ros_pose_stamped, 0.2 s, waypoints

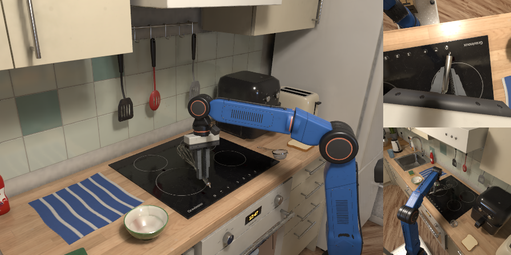R 752 238 52, -15 8 -99, 31 95 4, 19. Camera 8 1046 717, 65 -65 -39, -70 -71 1
pose: {position: {x: 0.7517, y: 0.2383, z: 0.0520}, orientation: {x: -0.154, y: -0.984, z: -0.031, w: 0.079}}
gripper: {position: 0.0194}

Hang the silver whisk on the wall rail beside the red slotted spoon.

pose: {position: {x: 0.7694, y: 0.2278, z: 0.0732}, orientation: {x: -0.102, y: -0.994, z: -0.034, w: -0.004}}
gripper: {position: 0.0000}
